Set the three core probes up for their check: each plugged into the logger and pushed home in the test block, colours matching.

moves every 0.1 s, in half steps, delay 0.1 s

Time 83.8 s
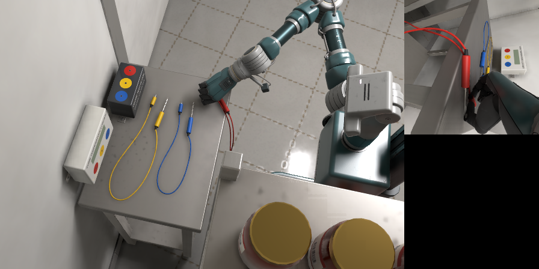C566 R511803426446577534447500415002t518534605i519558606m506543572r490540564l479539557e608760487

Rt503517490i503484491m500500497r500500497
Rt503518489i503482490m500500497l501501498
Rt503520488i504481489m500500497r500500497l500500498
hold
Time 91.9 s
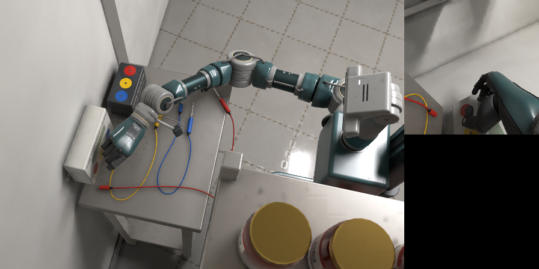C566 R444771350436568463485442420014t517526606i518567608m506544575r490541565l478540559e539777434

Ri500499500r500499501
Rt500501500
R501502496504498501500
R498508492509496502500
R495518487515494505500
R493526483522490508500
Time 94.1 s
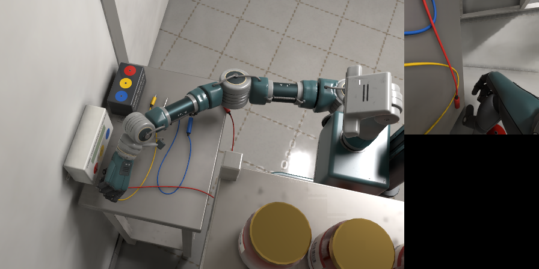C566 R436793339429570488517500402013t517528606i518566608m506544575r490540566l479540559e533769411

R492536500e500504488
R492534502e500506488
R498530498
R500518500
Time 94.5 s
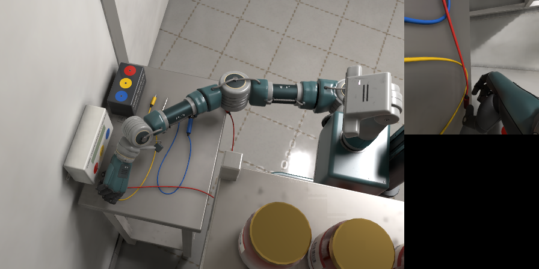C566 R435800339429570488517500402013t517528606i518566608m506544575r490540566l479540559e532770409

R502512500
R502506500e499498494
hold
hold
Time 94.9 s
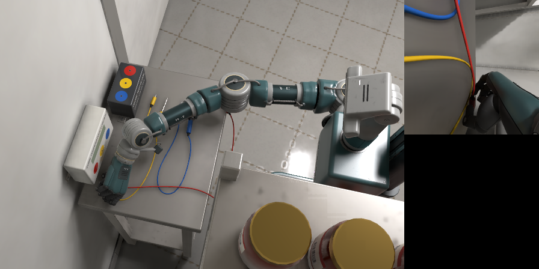C566 R434803339429570488517500401012t517528606i517566608m506544575r490540566l479540559e532771409

Ri500499500
hold
Rt501504500i501495500
hold
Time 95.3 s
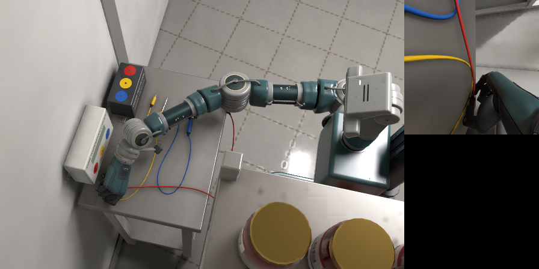C566 R434803339429570487517500402012t517528606i517566608m506544575r490540566l479540559e532771409

Rt501504500
Ri500495500
hold
Rt500502500i500495500
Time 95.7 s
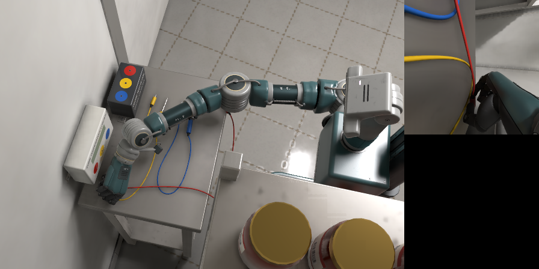C566 R434803339429570487517500402006t517532606i518561608m506544575r490540566l479540559e532771409

Rt500503500i500495500
hold
Rt500499500i500499500
Rt501508496i502492495m500500498r500501498l500500498
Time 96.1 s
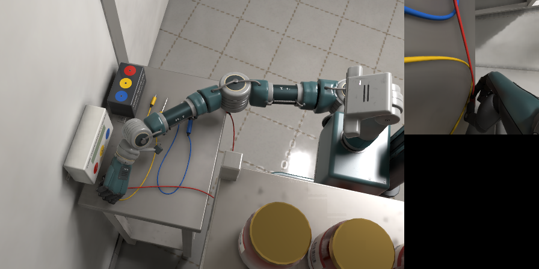C566 R434803339429570487517500402003t517534606i518559608m507544575r490540566l479540559e532770409

Rt502516491i503485490m500500497r500500497
Rt503519488i504482488m500500497r500500497l500500497
Rt503518489m500500497r500500497
Rt503518490i503482489m500500497r500500497l501501498
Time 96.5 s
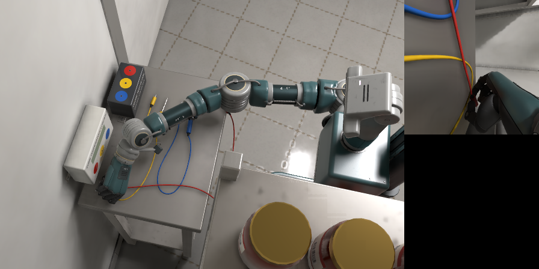C566 R434803339429570487517500402000t517536604i519557606m507544572r490540563l479540557e532771409

Rt503517491m500500497r500500497l501501498
Rm500500497r500500497l501501498
Rm500500497l500500498
Rm500500497r500501497l500500498
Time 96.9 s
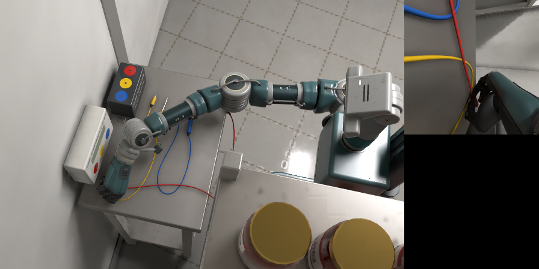C566 R434803339429570488517500402000t517537604i519557606m507544568r491540560l479541554e532771409

R502502500
R502498500m500500497l500501498
R506488501498502500500
R512474500496502501500m500501498r499501499
R525458501492504502500t503513493i503486492r499501499l500501499
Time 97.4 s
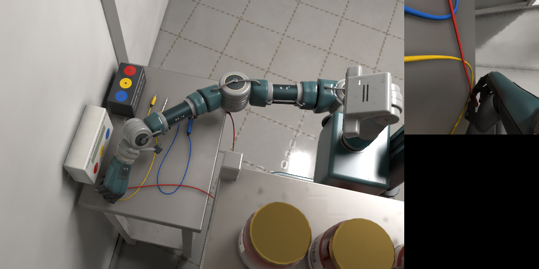C566 R434802339429570488517499401000t517537605i519557607m507544564r491541557l479541552e533770410

R539448502486508503500t502508496i502490495m500501498r499501498l500501498
R556438505480512502500t502506497i502491496m500501499r500501499l500500499
R570432504474514501500r500502499
R569430508468516502500
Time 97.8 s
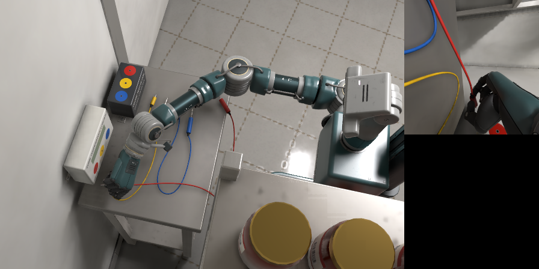C566 R442792340428568485511490401001t518536605i519557607m507545562r490542555l478542550e535765423

R560434512464518501500
R538444517461520500500t501509496i501490495m500500501
R518456519463518499500t501512494i501488493e523490542
R498468521465516501500t502514492i502486491r500500501e511544533
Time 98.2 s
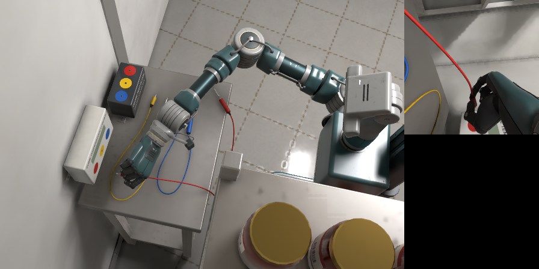C566 R453777343424562479498465406001t518535605i520557607m507545562r490544555l478542550e542754439

R478480525469516500500t502512494i500488493e499576516
R468490525478512500500t503510496i498491494m500500499e494570501
R469498517486508501500t502508497i500492495e493548493
R475500507r500500499e494526489
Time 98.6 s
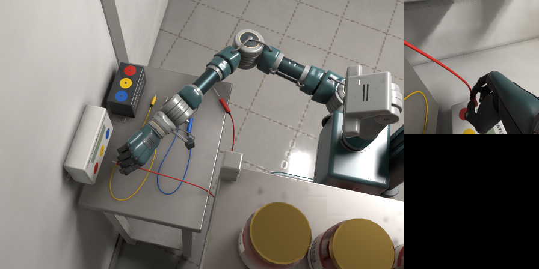C566 R450772348422556474488445417001t517535605i519556607m507545563r490544556l478542550e543766444

R482500504498502502500e494514489
R490502502i502492495m500500501e497506495
Re500502498
hold
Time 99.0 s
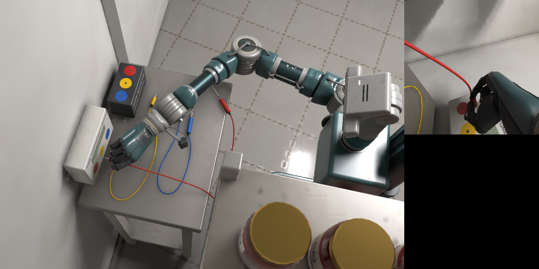C566 R445773350421555474487443419001t518535605i519557607m507545562r490543555l478542550e542770442

hold
hold
hold
hold
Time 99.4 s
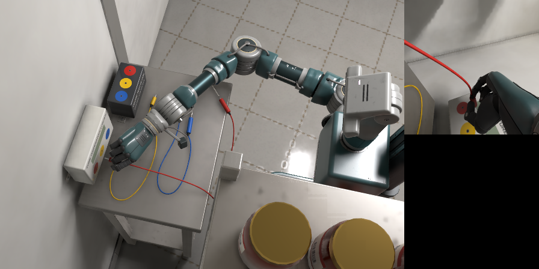C566 R445772350421555474487443419001t518535605i519557607m507545563r490543555l478542550e542770442

R505500495
R505500493
hold
hold
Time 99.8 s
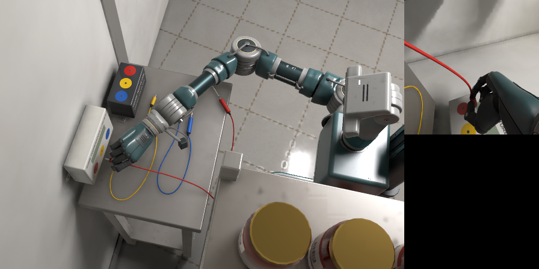C566 R445773350421555474487443419001t518535605i519557607m507545563r490543555l478542550e542770442

hold
R499504494500500498500
R496512491499498496500e493512487
R491520484499498496500e492520481
R486528480499498494500e489512476
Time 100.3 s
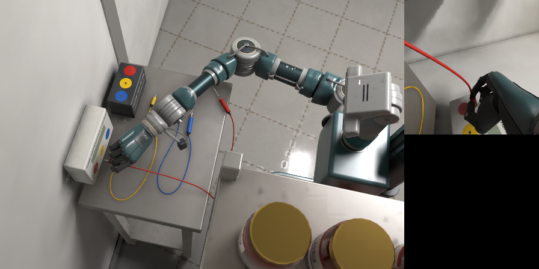C566 R445774349422556473487443419001t518535605i519557607m507545563r490543555l478542550e541771440

R486526480499498494500e489506476
R487522484499498494500e491512477
R488512490499498496500e492510479
R489504496e495502487
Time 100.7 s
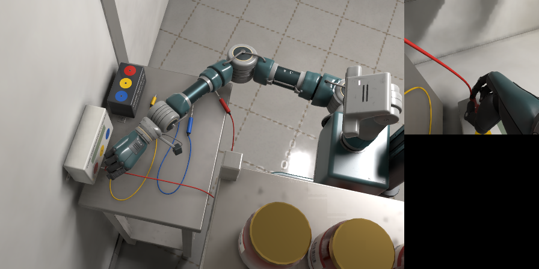C566 R441779345425559471486442420001t518535605i519557607m507545563r490543555l478542550e539773436

R488500500
R490500500
R492500500
R496498499
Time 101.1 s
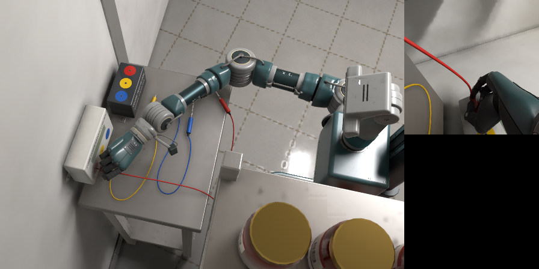C566 R438780345425559471486442420001t518535605i519557607m507545563r490543555l478542550e538774433

hold
Rt503509496i501491495
Rt502511495i501489494l500500501
Rt503513493i502487492
